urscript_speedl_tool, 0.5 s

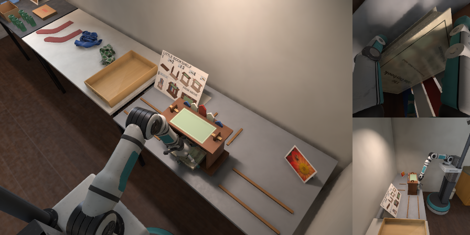R -48 1296 726, 26 92 29, 61 -39 69, 158, tips 0 -88 146, 112 -36 130, 52 71 147, -52 71 147, -112 -36 130. Base. Camera 1365, -7 79 60, 100 9 0

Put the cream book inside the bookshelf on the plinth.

speedl(in_tool([0.005, -0.003, -0.034, -0.20, 0.04, -0.09]), a=5)
rq_move(0)
set_thumb([0.000, 0.000, 0.000])
set_index([0.004, 0.000, -0.004])
set_middle([0.000, 0.000, 0.000])
set_ring([0.000, 0.000, 0.000])
set_little([-0.003, 0.000, -0.003])
set_base([0.000, 0.000, 0.000])
